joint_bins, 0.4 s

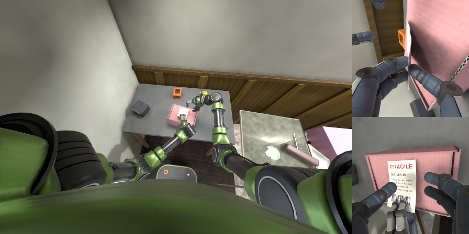R joints -2 16 78 61 -78 99, 604 -55 187, 11 36 -92, -18 -91 -38, 40, tips 0 -29 145, 12 28 146, -12 28 147. L joints -42 0 87 -26 -76 51, 536 6 148, 90 16 -39, -41 8 -91, 0, tips 0 5 145, 12 -9 147, -12 -7 146. Torso joints 809. Base. Camera 97 6 976, 46 5 -89, 11 -99 0

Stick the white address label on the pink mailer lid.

106 140 96 130 157 122 81 128 128 128 128 128 128 128 128 128 128 128 128 128 128 128 0 128 128 128 128 128 128 128 128 128 128 128 128 128
